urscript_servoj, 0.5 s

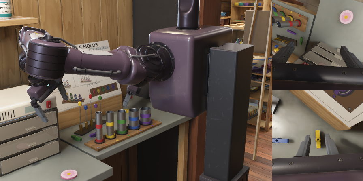R joints 92 55 -114 81 -44 9 -100, 604 -308 56, 31 26 -91, 63 -78 0, 33. L joints 141 75 -134 113 -74 32 137, 424 288 239, 2 -41 -91, -13 90 -41, 110. Torso joints 808. Base. Camera -532 1008 654, 60 -75 -29, -78 -63 -1
servoj([1.5978, 0.9623, -1.9964, 1.4076, -0.7611, 0.1622, -1.7388]) # right
rq_move(179) # right
servoj([2.4547, 1.3087, -2.3313, 1.9670, -1.2993, 0.5598, 2.3876]) # left
rq_move(0) # left
set_torso([0.808])
set_base([0.000, 0.000, 0.0000])

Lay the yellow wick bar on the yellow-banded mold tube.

servoj([1.5293, 0.9388, -2.0016, 1.3648, -0.6989, 0.1528, -1.7450]) # right
set_base([0.000, 0.000, 0.0001])
